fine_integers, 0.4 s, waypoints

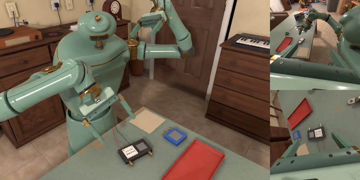R 604 -261 110, 56 23 -79, -18 -90 -39, 110. L 394 72 302, 18 -88 -44, -97 -7 -25, 110. Camera 980 -549 533, -61 60 -52, 70 71 0
60421,-26145,11041,-26697,4123,-7875,11000,39428,7248,30190,15471,-16781,12141,11000

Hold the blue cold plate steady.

61885,-23766,8723,-29491,3418,-8979,11000,39418,7289,30206,15454,-16773,12165,11000
